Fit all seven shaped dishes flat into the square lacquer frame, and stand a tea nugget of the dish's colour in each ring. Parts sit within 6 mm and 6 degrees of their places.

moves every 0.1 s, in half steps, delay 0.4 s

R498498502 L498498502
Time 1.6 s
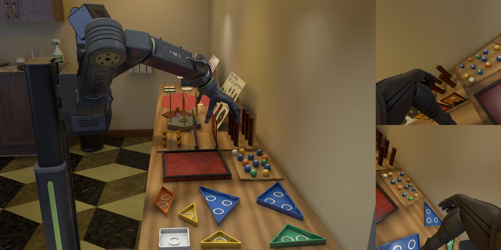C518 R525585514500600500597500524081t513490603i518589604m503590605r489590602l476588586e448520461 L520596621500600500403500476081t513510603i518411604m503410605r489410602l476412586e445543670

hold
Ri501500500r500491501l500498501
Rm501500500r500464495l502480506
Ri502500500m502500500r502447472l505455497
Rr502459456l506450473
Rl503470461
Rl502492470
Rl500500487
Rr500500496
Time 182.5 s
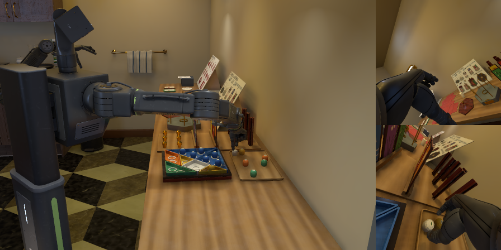C518 R550643603502600505541495591024t512514604i512564606m505537562r491534556l482533550e511574516 L369557682557576531433564463081t513510603i518411604m503410605r489410602l476412586e292589623

R496518497e500502510
R496526499
R498526500
R498522498
R498516498t500503500i500496500
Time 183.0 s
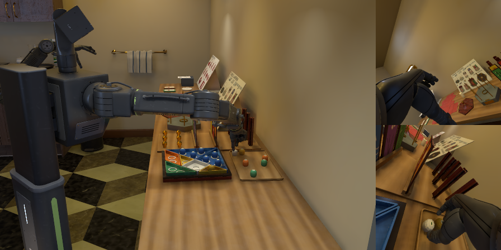C518 R550644603502600505541495591024t512514604i512564606m505537562r491533556l482533550e511575516 L369557682557576531433564463081t513510603i518411604m503410605r489410602l476412586e292589623

R498510498t500508500i500494500
Ri500494500
Rt500504500i500494500
Rt500504500i500495500
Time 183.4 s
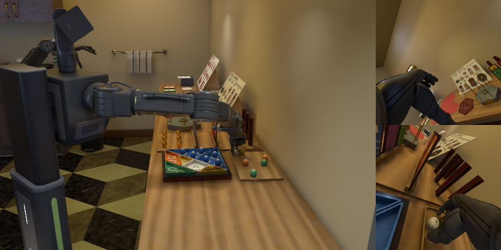C518 R550649603502600505541495591024t512514604i512564606m505537562r491533556l482533550e511576517 L369557682557577530433564463081t513510603i518411604m503410605r489410602l476412586e292589623

Rt500501500i500496499
Rt501506499i501493498m500500499r500500498l501500499
Rt501510497i502489497m500500497l501500498
R500496498i501491497r500500497
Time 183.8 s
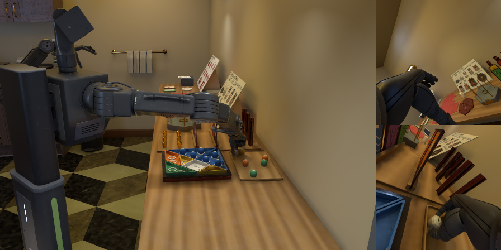C518 R550650603502600505541495591014t512521604i512558606m505537562r491533556l482533550e511577518 L369557682557576531433564463081t513510603i518411604m503410605r489410602l476412586e292589623

R500482498t501511497i501490497m500500497l501500498
R498464498m500500497r500500498l501500498
R493444493500498500500r500500498
R486434486m500500497r500500498l500500498
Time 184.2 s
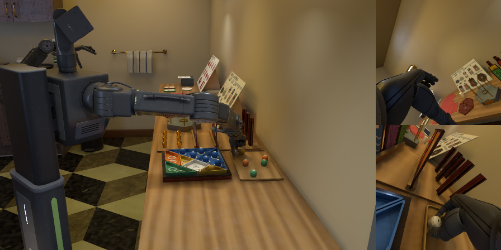C518 R549650603502600505541495591012t513522604i513556605m505537561r491533554l482533549e511577518 L369557682557576531433564463081t513510603i518411604m503410605r489410602l476412586e292589623

R466442468500494500500
R447460447500492500500m500500498r500500498l500500498
R423478425500486500500m500500498r500501498e490482405
R405490408500484500500e483490390
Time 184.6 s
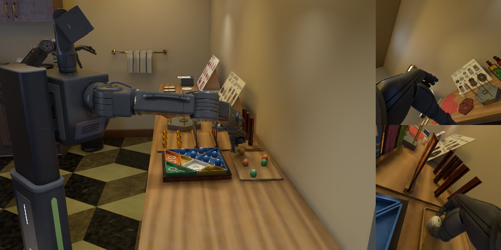C518 R549645603502600505541495591011t513522604i512555605m506537557r492533552l483533547e511575516 L369557682557577530433564463081t513510603i518411604m503410605r489410602l476412586e292589623

R392496398500482502500e474498383
R387500393500482502500m500501499r500501499l500501499e464506381
R387500393499480504500
R389502396499480504500
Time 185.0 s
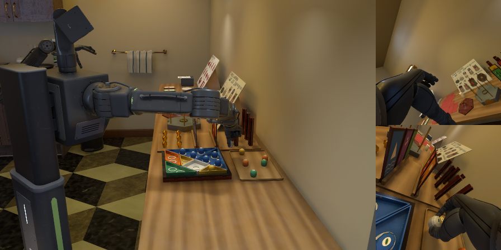C518 R542637595503600505537495593011t513522604i512555605m506537554r492533549l482533544e511570504 L369557682557576530433564463081t513510603i518411604m503410605r489410602l476412586e292589623

R399502405500482502500
R411504419500484502500r500501499l500501499
R433504439498488502500
R450506456497492504500
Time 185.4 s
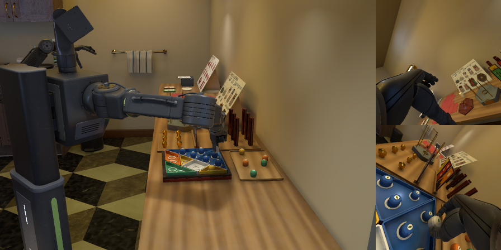C518 R524637578502600505527494596012t513522604i512555605m506538553r492535548l482534543e505570484 L369557682557576530433564463081t513510603i518411604m503410605r489410602l476412586e292589623

R470506473
R484504483500496502500
hold
hold
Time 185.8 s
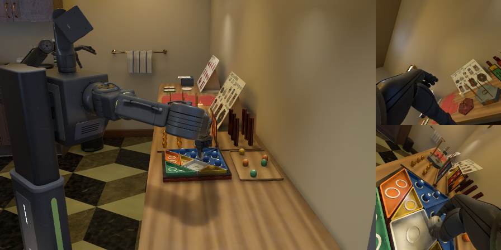C518 R509637564502600506518494598012t513522604i512555605m506538553r492535547l482535543e495573468 L369557682557576530433564463081t513510603i518411604m503410605r489410602l476412586e292589623

R498500498
hold
hold
R498512500
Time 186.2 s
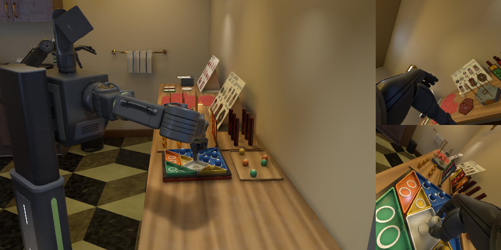C518 R505638560501600505516495599012t513522604i512555605m506538553r492536547l482535542e493573465 L369557682557577530433564463081t513510603i518411604m503410605r489410602l476412586e292589623

R500524500
R500532500
R500532500
R500528498
R498522498
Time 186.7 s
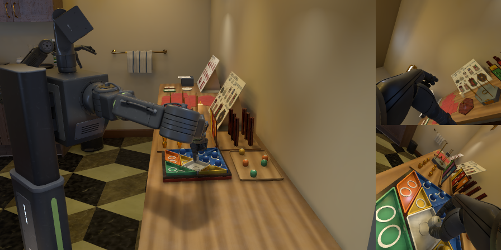C518 R505638560501600505515495599012t513522604i512555605m506538553r492536547l482535542e493573465 L369557682557576531433564463081t513510603i518411604m503410605r489410602l476412586e292589623

R498514498
R498508498t500508498i501492498
Rt500503500i500497500
R500502498t500499500i500501500
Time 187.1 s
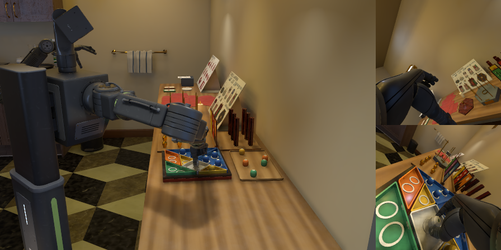C518 R505644560500600505515495599012t513522604i512555605m506538553r492536547l482535542e494573467 L369557682557577531433564463081t513510603i518411604m503410605r489410602l476412586e292589623

Rt500499500i500501500
Rt500498500i500502500
Rt500498500i500502500
hold
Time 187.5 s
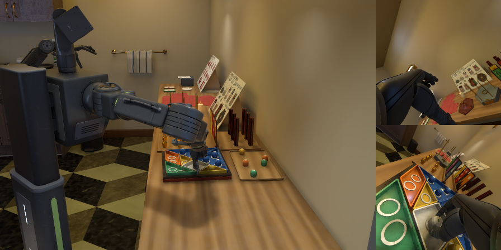C518 R505646560500600505515495599013t512522604i512556605m506538553r492536547l482535542e495573467 L369557682557576531433564463081t513510603i518411604m503410605r489410602l476412586e292589623

Ri500501500m500499503r500499502l500499501
R498496500i500501500m500500505r500498505l500498504
R498484500i500501500m500500505r500499505l500499503
R500472500m500500505l501499505
R502464500i500501500m500499503r500500502
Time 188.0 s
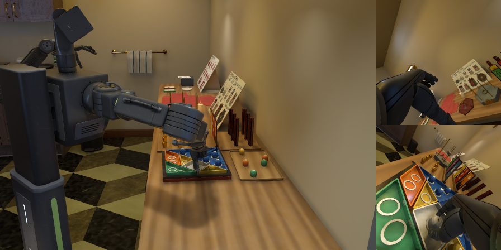C518 R505646560500600505515495599017t512519604i512559605m506538553r492536547l482535542e495573467 L369557682557577531433564463081t513510603i518411604m503410605r489410602l476412586e292589623

R509464507t500497500i500503500m500499503r500500502l501500503
R527474522500502500500t500496500i500504500m500500502
R548486540r500500502l500500501
R575496562500504500500
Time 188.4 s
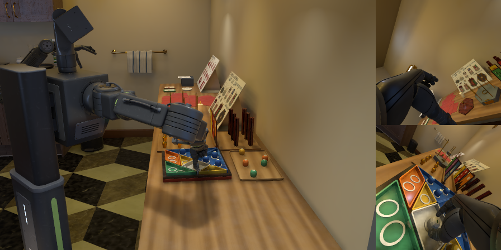C518 R505644560501600505515495599017t512519604i512560605m506537559r492534552l482533547e494573467 L369557682557577531433564463081t513510603i518411604m503410605r489410602l476412586e292589623

R597498582500504500500e559488592
R613498594500506498500e562484611
R620498600500506498500e556484622
R624498602500508498500e547492629
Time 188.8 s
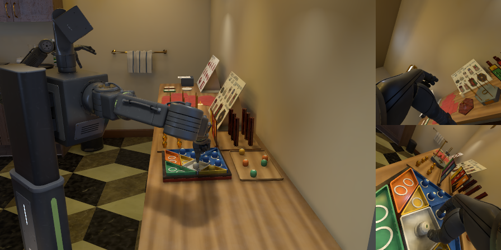C518 R509640564500600505516495599022t512515604i512564605m506537562r492534554l482533549e496573469 L369557682557576531433564463081t513510603i518411604m503410605r489410602l476412586e292589623

R624496602e534502631
R620496600503506496500
R613498594503506496500
R595506579503506496500
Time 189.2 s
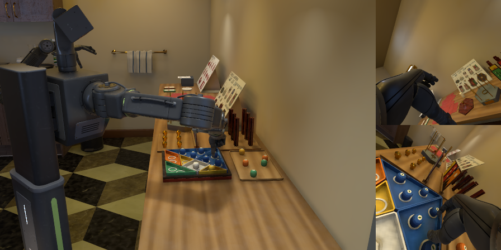C518 R527640579500600504519496598023t512515604i512564605m506537562r492534555l482533550e506571487 L369557682557577531433564463081t513510603i518411604m503410605r489410602l476412586e292589623

R573512562
R548518540500504498500
R529520523
R513518508
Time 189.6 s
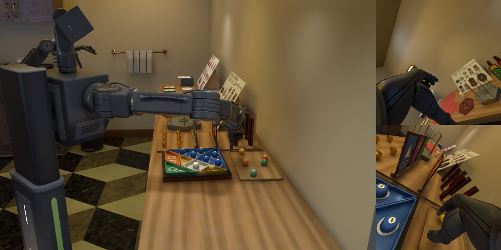C518 R547639596500600504522496598023t512515604i512564605m506537562r492534555l482533550e511573509 L369557682557577531433564463081t513510603i518411604m503410605r489410602l476412586e292589623

R506512501
hold
hold
hold
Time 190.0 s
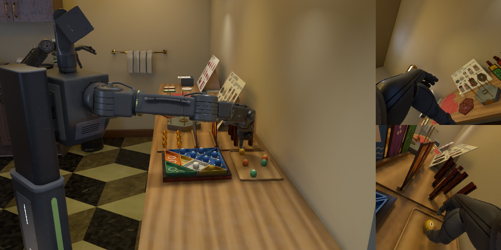C518 R557642605500600505524496597023t512515604i512564605m506537562r492534555l482533550e510578523 L369557683557577531433564463081t513510603i518411604m503410605r489410602l476412586e292590623

R498510498
R498518498
R498526498
R498528498
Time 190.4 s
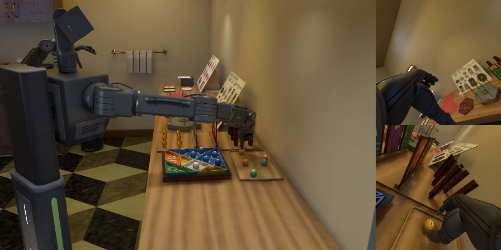C518 R558644605501600505524495597023t512515604i512564605m506537562r492534555l482533550e510580525 L369557682557576531433564463081t513510603i518411604m503410605r489410602l476412586e292590623

R498522498
R498516498t500503500i500497500
R498508498t500506500i500495500
Ri500495500
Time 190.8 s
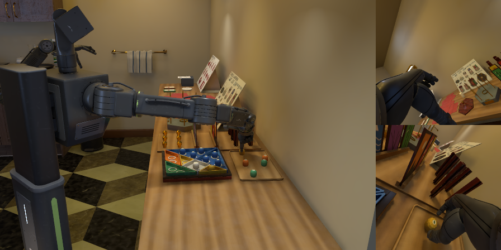C518 R558647605501600505524495597023t512515604i512564605m506537562r492534555l482533550e510581525 L369557682557576531433564463081t513510603i518411604m503410605r489410602l476412586e292590623

Rt500504500i500494500
Rt500504500i500494500
Rt500504500
Rt501502499i501497499
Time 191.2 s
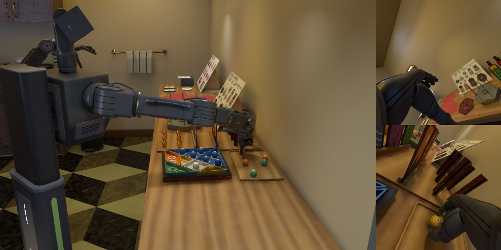C518 R558650605501600505524495597017t512519604i512561605m506537562r492534555l482533550e509583526 L369557682557576531433564463081t513510603i518411604m503410605r489410602l476412586e292590623

Rt501506499i501493498m500500499r500500499l500500499
R500496498t501510498i502489497m500500497r500500497l500500498
R500480498l501500498
R496458497t500511497i501489497m500500497r500500498l501500498e505468491
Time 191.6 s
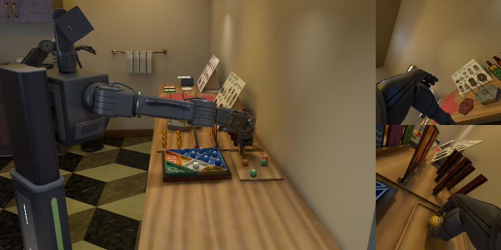C518 R558650605501600505524495597013t512521605i512557606m506537562r492534555l482533550e509583526 L369557682557576531433564463081t513510603i518411604m503410605r489410602l476412586e292590623

R489438492m500500497r500500498l501500498
R474430486500496500500t501511497r500500498l500500498
R448444472500492500500m500500497r500500498l500500498
R419464459500486500500
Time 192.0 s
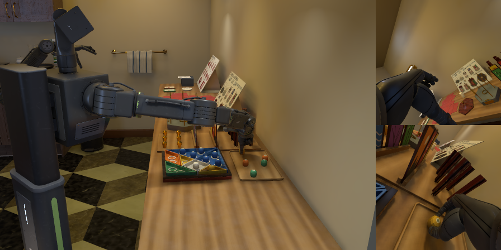C518 R558648605501600505524495597012t513522605i513556605m506537559r492534553l483533548e509583526 L369557682557577530433564463081t513510603i518411604m503410605r489410602l476412586e292590623

R387484444502482500500m500500498r499500498l500500498
R365494432502478502500m500500498e493474392
R350498426500476502500e485480390
R344498423500476502500m500501498r500501499l500501499e480488396
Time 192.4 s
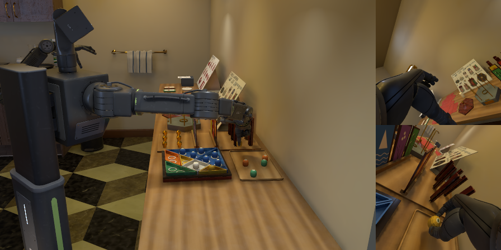C518 R553638603502600505521495598012t513522604i512556605m506537556r492534550l483533545e511575519 L369557682557576530433564463081t513510603i518411604m503410605r489410602l476412586e292589623

R342500423499474504500e477498403
R344500425499474504500e473504413
R359500434499478504500e471508425
R381500443500480502500t500510497r500501499l500501499e475508439
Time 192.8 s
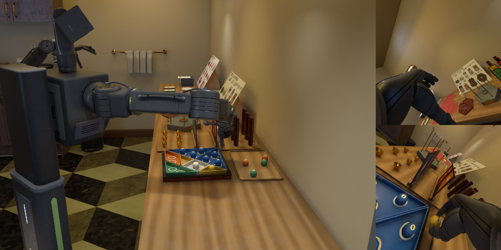C518 R531637592502600505509495599012t513522604i512556605m506537553r491534549l482533544e510570501 L369557682557576530433564463081t513510603i518411604m503410605r489410602l476412586e292589622

R410502456500486502500
R436506468500488502500
R461506480
R478504488
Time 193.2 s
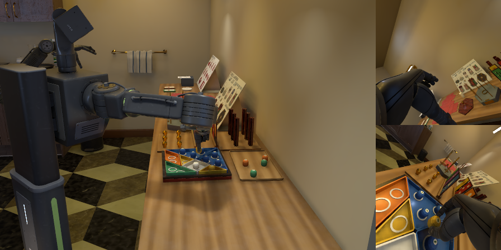C518 R506637580501600506496495600012t513522604i512556605m506538552r492535548l482534543e505570485 L369557682557576530433564463081t513510603i518411604m503410605r489410602l476412586e292589623

hold
hold
hold
hold
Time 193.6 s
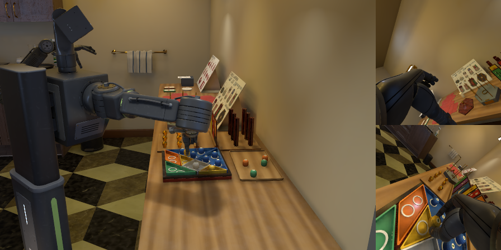C518 R496638574500600506490494599012t512522604i512555605m506538552r492535547l482535542e502571479 L369557682557577530433564463081t513510603i518411604m503410605r489410602l476412586e292589623

R498512498
R498522498
R498532498
R498532498
R500528498
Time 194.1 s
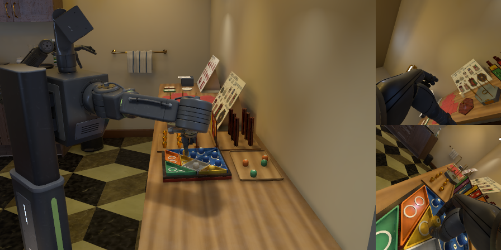C518 R495638574500600505490495599012t512522604i512556605m506538552r492535547l482535542e502571479 L369557682557577530433564463081t513510603i518411604m503410605r489410602l476412586e292589623

R500522498
R500514498
R498508500t500508498i501492498r500501500
Rt500503500i500497500r500501500
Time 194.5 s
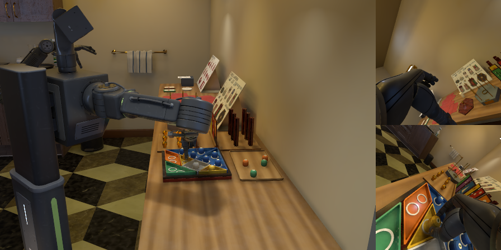C518 R495642574499600505490495599012t512522604i512556605m506538552r492535547l482535542e503572480 L369557682557577530433564463081t513510603i518411604m503410605r489410602l476412586e292589623

Rt500499500i500501500r500499500
Rt500499500i500501500r500499500
Rt500498500i500502500
hold
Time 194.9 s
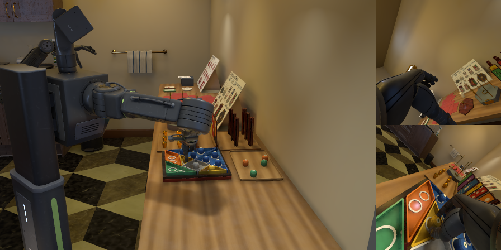C518 R495646574499600505490495599012t512522604i512556605m506538552r492536547l482535542e504573481 L369557682557576531433564463081t513510603i518411604m503410605r489410602l476412586e292589623

R500498498
R500484498i500501500m500499503r500500501l500500502
R500472498m500499505r500499505l500499502
R507462497l501498503
R517464497t500498500i500502500m499500505l501499504
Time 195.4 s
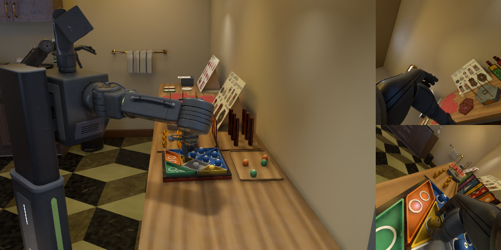C518 R495646574500600505490495599016t512519604i512558606m506538552r492535547l482535542e504573481 L369557682557576531433564463081t513510603i518411604m503410605r489410602l476412586e292589623

R547474499t500495500i500505500m499500505r500500502
R577488500r500500502l500500502
R615496502l500500501
R642498500500500500500m500500501r500500502l500500501
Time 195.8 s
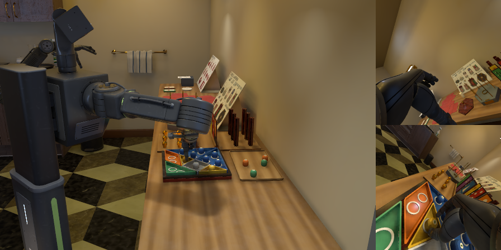C518 R495642574500600505490495599016t512519604i512559606m506537557r492534551l482534545e503572480 L369557682557576531433564463081t513510603i518411604m503410605r489410602l476412586e292589623

R660498500l500500501
R664498499m500500501l500500501e526500557
R666498499r500500501l500500501e526504569
R660498500e528510581
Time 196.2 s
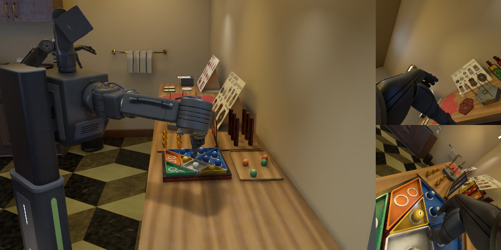C518 R506639574499600505490495599023t512515604i512564606m505537561r492534553l482533548e503571480 L369557682557576531433564463081t513510603i518411604m503410605r489410602l476412586e292589623

R637506501
R609514501
R575520499
R545524499
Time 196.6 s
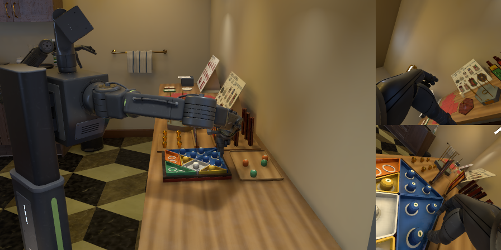C518 R534639575498600505489495599024t512514604i512564606m505537562r492534555l482533549e507571489 L369557682557576531433564463081t513510603i518411604m503410605r489410602l476412586e292589623

R523520497
R509514497
hold
hold
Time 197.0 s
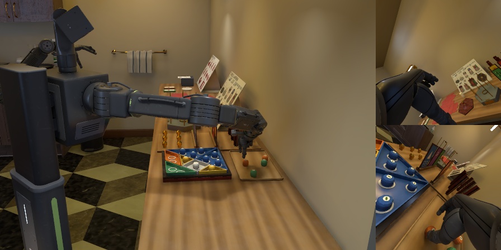C518 R555641575498600506489494599024t512514604i512564606m505537562r492534556l482533550e510575501 L369557682557577531433564463081t513510603i518411604m503410605r489410602l476412586e292589623

hold
R498508500
R498518500
R498526500
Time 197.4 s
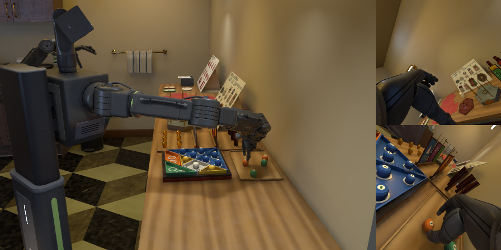C518 R558644575499600505490495599024t512514604i512564606m505537562r492534556l482533550e510577504 L369557682557576531433564463081t513510603i518411604m503410605r489410602l476412586e292589623

R498526498
R498522498
R498516498t500503500i500496500
Rt500508500i500494500
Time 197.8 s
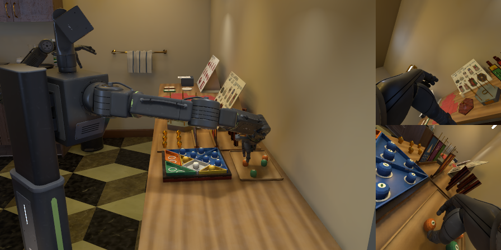C518 R558646575499600505489495599024t512514604i512564606m505537562r492534556l482533550e510578505 L369557682557576531433564463081t513510603i518411604m503410605r489410602l476412586e292589623

R498504500i500494500
Rt500504500i500494500
Rt500503500i500495500
Rt501500500i500497499
